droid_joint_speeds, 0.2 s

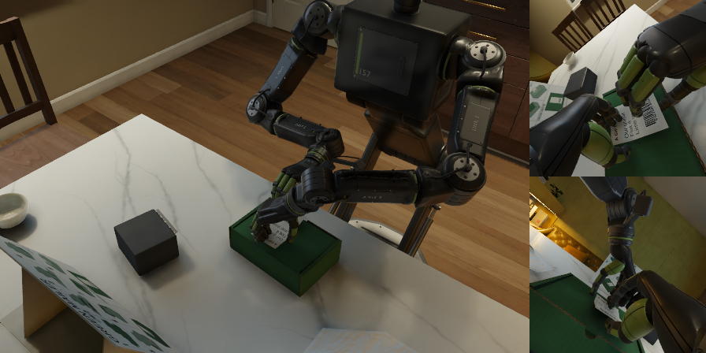R joints 26 22 -71 117 -44 -77 75, 460 -13 858, 69 4 -73, 73 4 69, 28, tips 16 23 124, 21 65 125, 3 66 125, -13 66 122, -28 68 109. L joints 67 20 -73 73 84 -63 -33, 530 2 839, -1 6 -100, -19 98 6, 42, tips 15 -18 124, 21 -75 126, 4 -75 125, -12 -75 122, -27 -77 109. Torso joints 392. Base. Camera 1212 498 1713, -61 -48 -64, -62 78 1

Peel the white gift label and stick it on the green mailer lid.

[0.00, -0.01, 0.00, 0.00, 0.01, 0.00, -0.01, 0.70, -0.003, 0.012, 0.000, 0.000, 0.000, 0.000, 0.000, 0.000, 0.000, 0.000, 0.000, 0.000, 0.000, 0.000, 0.000, 0.00, 0.00, 0.00, -0.01, 0.00, 0.00, -0.01, 0.51, 0.000, 0.000, 0.000, 0.000, 0.000, 0.000, 0.000, 0.000, 0.000, 0.000, 0.000, 0.000, 0.000, 0.000, 0.000, 0.000, 0.000, 0.000, 0.00]
